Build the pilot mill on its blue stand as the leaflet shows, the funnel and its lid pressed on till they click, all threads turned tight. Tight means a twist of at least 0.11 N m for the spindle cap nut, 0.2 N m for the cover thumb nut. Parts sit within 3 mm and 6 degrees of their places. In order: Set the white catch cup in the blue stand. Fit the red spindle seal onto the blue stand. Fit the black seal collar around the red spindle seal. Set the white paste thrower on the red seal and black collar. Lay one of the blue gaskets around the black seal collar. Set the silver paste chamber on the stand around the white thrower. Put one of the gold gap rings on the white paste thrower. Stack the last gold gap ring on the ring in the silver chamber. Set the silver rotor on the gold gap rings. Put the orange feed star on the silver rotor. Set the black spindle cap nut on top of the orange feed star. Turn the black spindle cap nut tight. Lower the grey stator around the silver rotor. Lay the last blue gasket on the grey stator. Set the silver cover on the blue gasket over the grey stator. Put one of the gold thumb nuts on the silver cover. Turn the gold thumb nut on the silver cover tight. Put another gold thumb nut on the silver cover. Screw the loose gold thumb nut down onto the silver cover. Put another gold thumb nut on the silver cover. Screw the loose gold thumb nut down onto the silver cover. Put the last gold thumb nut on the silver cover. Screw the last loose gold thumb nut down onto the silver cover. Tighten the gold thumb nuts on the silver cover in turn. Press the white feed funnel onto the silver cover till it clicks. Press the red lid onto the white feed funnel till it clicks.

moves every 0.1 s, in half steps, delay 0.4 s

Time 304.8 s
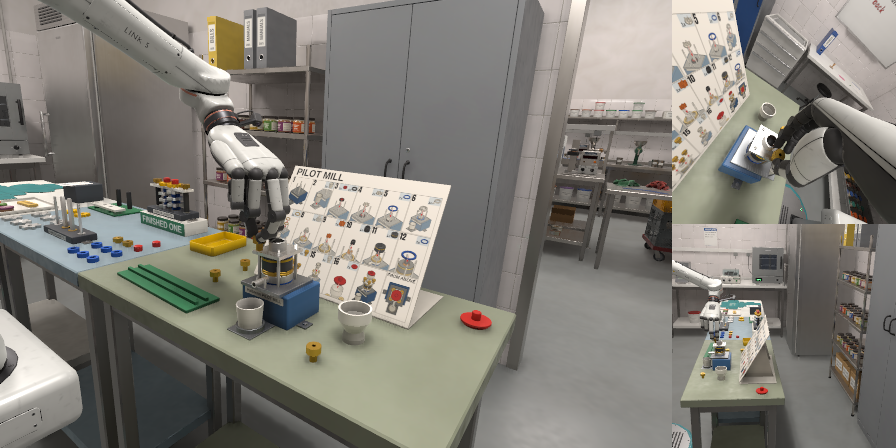C515 R465552424499600499582500442018t521546676i533585678m508586677r486559587l470557578e384452361

R498500500502432500500i500496499
R496502502502440500500i500495499
R498500498502452500500
R500498498502458498500
R500500498502460498500
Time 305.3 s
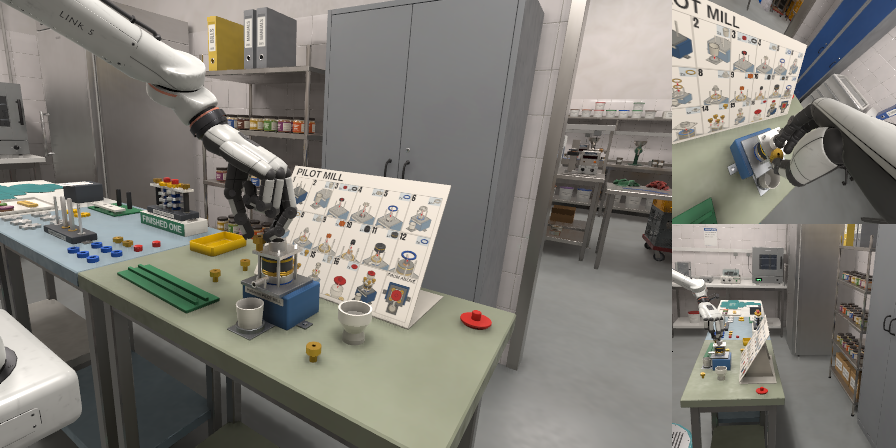C515 R465552424499600498600501509017t521547676i533587678m508586677r486559587l470557578e371452344

R500500498502462500500t499501499
R502498498502464500500
R502498498502464500500i499498499
R500498498502464502500m500499500
R500498498502462502500
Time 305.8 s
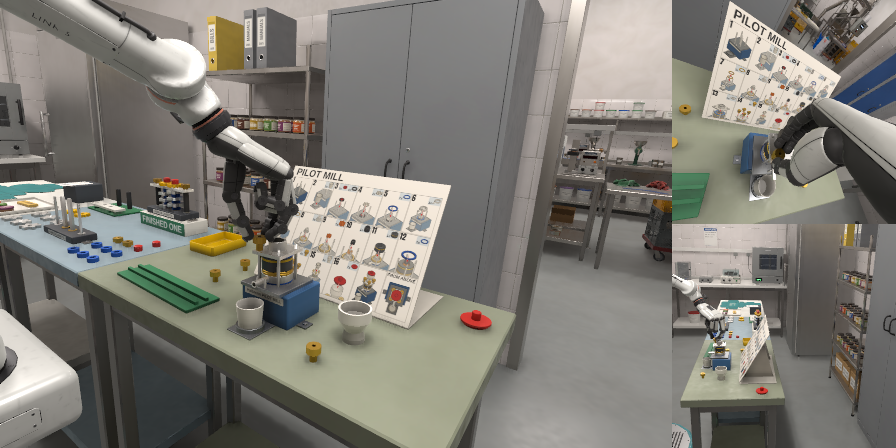C515 R465552424500600499586501550017t521548676i533585678m508586677r486559587l470557578e364453341

R500500500502462500500t500501500i500497499
R500500500502460500500
R502500500502458502500
R502500500502454502500m500501500
R502500500500448500500
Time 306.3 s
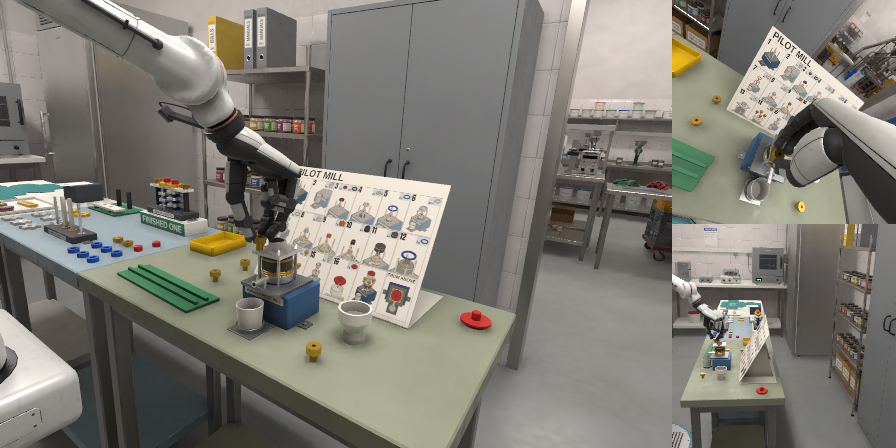C515 R465552424500600499564500577016t520548675i533585678m508585677r486559587l470557578e364452344

R502500498500442500500
R502500498500434502500i500499500
R502500500500426504500t500501500m500499500
R502500500500424504500
R502502500500428502500t500496501i500502500m501497500r500498507l500498506
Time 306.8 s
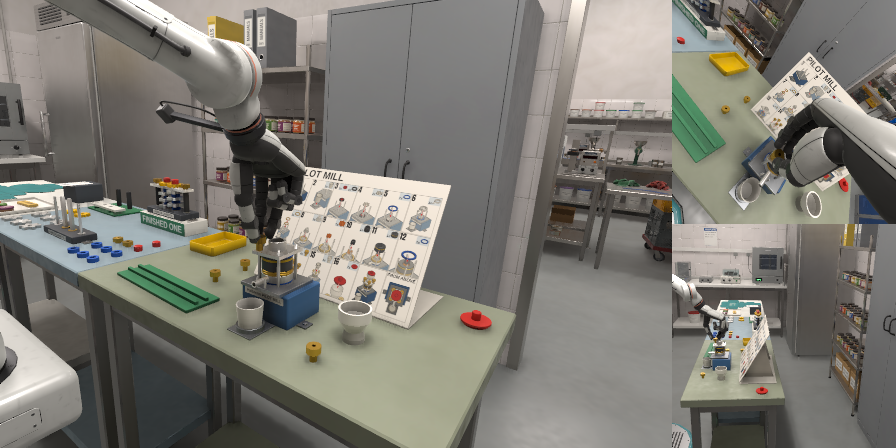C515 R465551424501600500524500597016t521548675i533584677m508586677r486559587l470557578e372451350

R502502500500442502500m501496500
R500502500500456504500
R500502498500472504500t501502500m500501500
R498502498498488502500t501508499i500497500m499499499r500501498l501501498
R498502498498506502500t502513497i499494499m499496498r500500496l501501496
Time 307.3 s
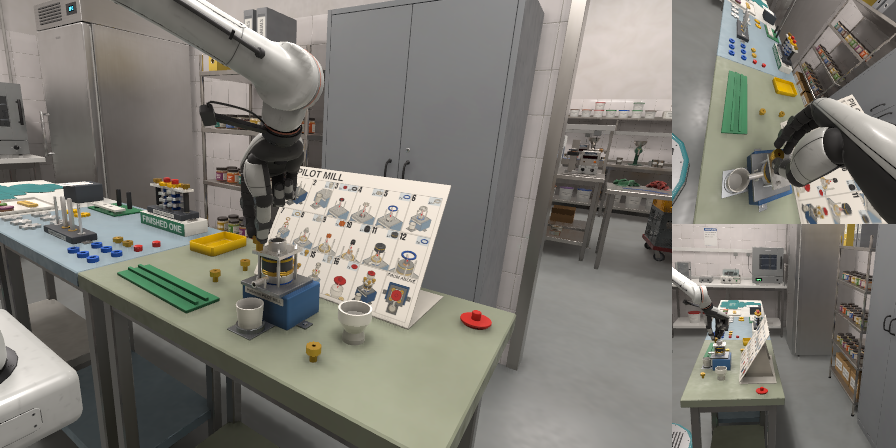C515 R465551424501600501459500591017t521546676i533586677m509584677r486557591l470556582e392452358

R498502498500526500500t501513496i499493498m500495498r500500496
R496500498500546500500t502513496i499493498m500494498r500500496l501501496
R496500498500560500500r500500496l501501497
R498500498500568500500r500501496l501501497
R496500498502570498500t505512497r500501496l500501497
